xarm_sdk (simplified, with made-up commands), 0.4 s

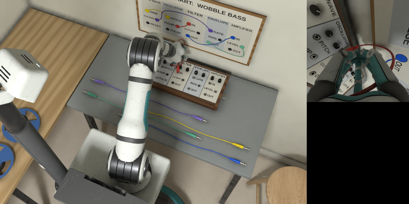R 743 83 922, 56 -12 -82, 25 -92 31, 5, tips 0 -11 145, 9 -3 144, 6 8 145, -6 10 146, -6 -1 143. Base. Camera -238 -257 2347, 43 22 -88, 41 -91 -3
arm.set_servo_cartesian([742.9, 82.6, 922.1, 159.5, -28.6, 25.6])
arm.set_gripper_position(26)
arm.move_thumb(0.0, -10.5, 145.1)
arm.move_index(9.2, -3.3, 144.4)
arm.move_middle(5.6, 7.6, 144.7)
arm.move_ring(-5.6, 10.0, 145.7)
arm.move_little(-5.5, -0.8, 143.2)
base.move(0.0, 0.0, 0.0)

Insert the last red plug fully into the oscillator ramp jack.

arm.set_servo_cartesian([746.8, 82.1, 947.0, 159.1, -29.0, 25.6])
arm.set_gripper_position(0)
arm.move_thumb(0.0, 2.4, 137.4)
arm.move_index(-7.4, 2.8, 132.9)
arm.move_middle(-5.1, -7.3, 132.9)
arm.move_ring(5.8, -8.5, 131.2)
arm.move_little(9.7, 3.4, 132.8)
base.move(-0.1, 0.1, 0.0)
